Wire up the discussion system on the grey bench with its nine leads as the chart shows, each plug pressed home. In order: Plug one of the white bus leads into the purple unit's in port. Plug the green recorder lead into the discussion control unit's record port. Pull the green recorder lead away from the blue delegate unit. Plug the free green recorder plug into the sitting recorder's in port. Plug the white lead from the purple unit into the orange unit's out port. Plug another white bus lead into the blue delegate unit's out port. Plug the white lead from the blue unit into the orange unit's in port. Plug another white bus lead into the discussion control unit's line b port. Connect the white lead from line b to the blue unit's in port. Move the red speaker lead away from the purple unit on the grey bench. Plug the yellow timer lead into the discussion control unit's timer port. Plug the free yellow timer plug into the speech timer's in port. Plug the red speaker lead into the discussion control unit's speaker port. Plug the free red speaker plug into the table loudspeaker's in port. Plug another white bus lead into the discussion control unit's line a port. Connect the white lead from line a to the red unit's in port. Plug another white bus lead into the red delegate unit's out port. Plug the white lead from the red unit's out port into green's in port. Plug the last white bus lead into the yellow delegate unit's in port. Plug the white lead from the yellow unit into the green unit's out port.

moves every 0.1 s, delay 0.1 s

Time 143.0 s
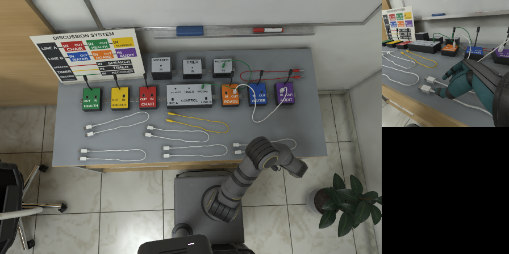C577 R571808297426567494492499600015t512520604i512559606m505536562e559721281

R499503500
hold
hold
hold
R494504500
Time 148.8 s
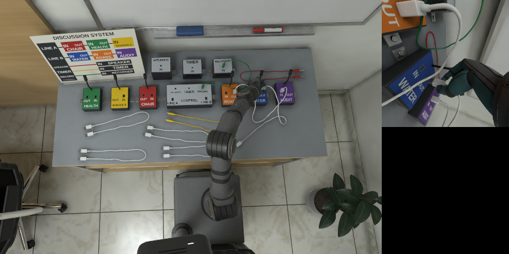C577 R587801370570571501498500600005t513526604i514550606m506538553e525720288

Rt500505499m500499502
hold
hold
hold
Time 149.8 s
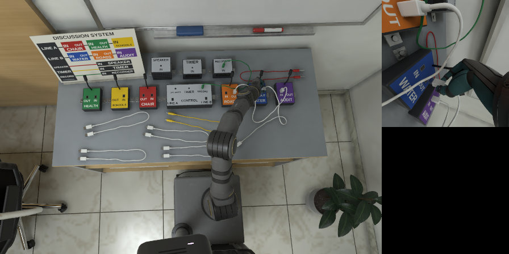C577 R587802370570572501498500600006t513525605i513550605m506537555e526720288

R499503500500500497500
R498504499500501495500
R498506499
R500504500
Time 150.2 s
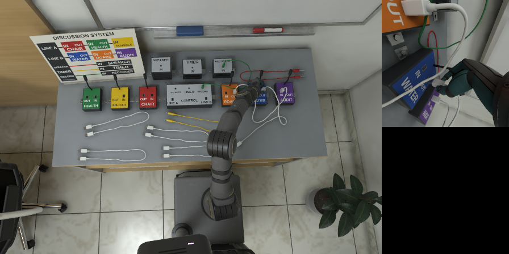C577 R586803370572569501498500600006t513525605i513550605m506537555e526720288

R501503501
R502502501
hold
R502501501
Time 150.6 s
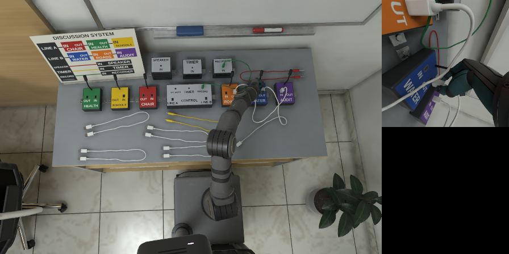C577 R587804370573568501499500600006t513525605i513550605m506537555e525721289

R501502501
R501503500
R500503500
hold
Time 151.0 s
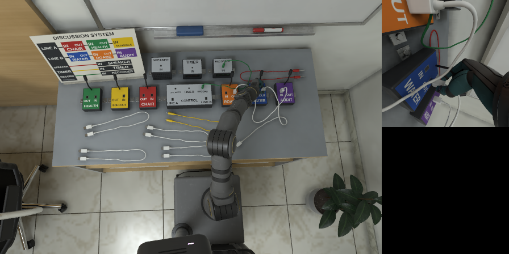C577 R587804370573568501499500600006t513525605i513550605m506537555e526722289

Rt502508498
Rt502509498i501493498
Rt502510497i501492497m500501499
Rt503512496i502489496
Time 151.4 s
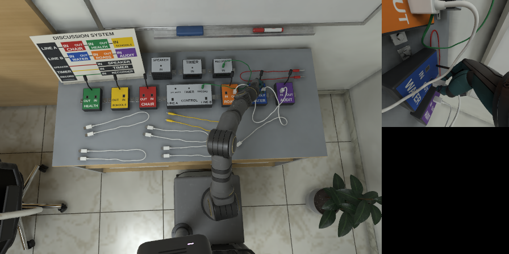C577 R587804370573568501499500600005t513526604i513550605m506537555e526722290

R500502500t502513496i502488496m500501498
R499504500499499500500
R499506500
R499506500t503513496
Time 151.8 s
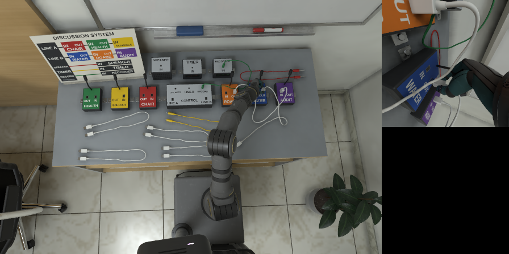C577 R587805370573568501498501600005t512526604i513550605m506538553e526722290

R500505500
hold
hold
R501502500500500501500t504516495i503484494
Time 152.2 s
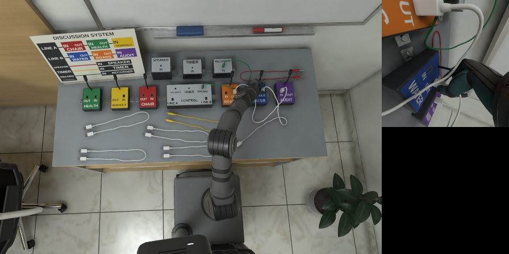C577 R586806370573568501498501600005t512527604i513550605m506538553e526722290

R501501500500500506500t505526489i505474487m500499501
R502500500499500511500t506532483i507468481e500499499
R503499500499500516500t506532483
R503499500499500517500t506532483i507467480m500500499
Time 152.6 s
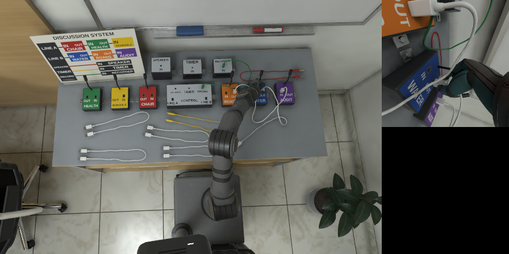C577 R587806370568573501498501600003t512528604i513550605m506537554e527721290

R502499501500500518500m500501499
R502499500500500517500
R501501499500500512500
R501504497
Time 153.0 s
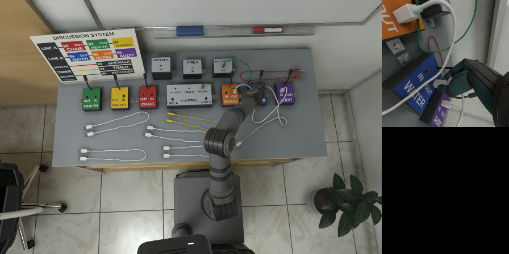C577 R587806370552586500498501600003t512528604i513550605m506538553e524723291

R500506497
R499509497
R499511498
R500512498499500501500
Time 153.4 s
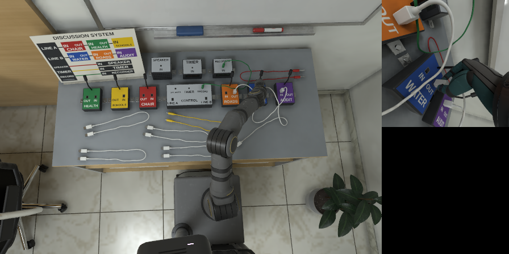C577 R587807369549587501497501600003t512529603i513550605m506538553e526723290

R501510499
R501510499
R501509499e500504503
Re499504503
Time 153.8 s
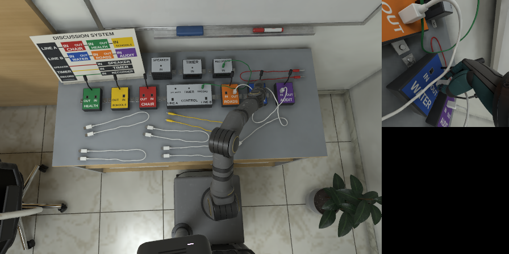C577 R587809369549587501498500600003t512529603i513550605m506538553e528723291

hold
Rt508531483
hold
hold
R501501501500500500500
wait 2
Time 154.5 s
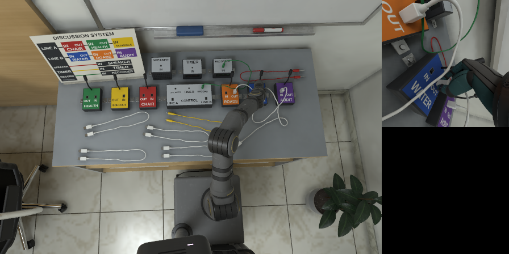C577 R587809369549587501497500600003t512529603i513550605m506538553e527723291

hold
R500500501
hold
hold
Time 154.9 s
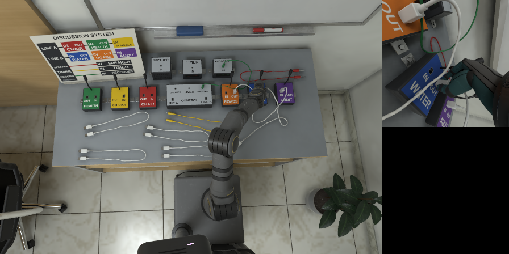C577 R587808370549587501497500600003t513528604i513550605m506538553e528723291

hold
hold
R500500500
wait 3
Rt504522491i505477489
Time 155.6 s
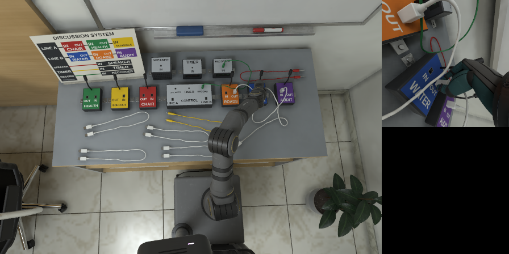C577 R587808370549587501497500600004t514528604i513550605m506538553e527723291

Rt501505498i501494498
Rt500499500i500501500
Rt500499500i500501500
Rt501499500i500502500
Rt501498500i500502500
Rt500494500i500507500m500500502
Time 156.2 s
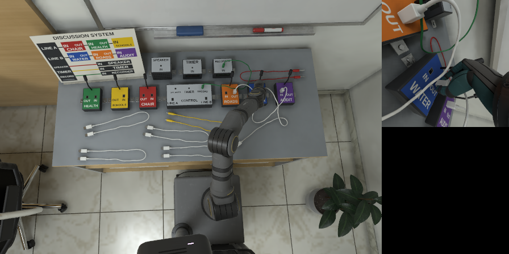C577 R587808370549587501497500600008t513525604i513552606m506538553e527723291

Rm500499505
Rt499497500m500499504
Rm500500505
Ri499504500m500500502
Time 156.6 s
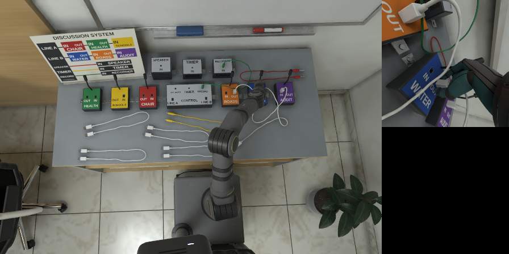C577 R587808369549587501497500600014t513520604i513556605m506537557e527723291

R500500501m500500502
R498498500i499505500m499500502
R493491498
R486481494i499505500m500500502
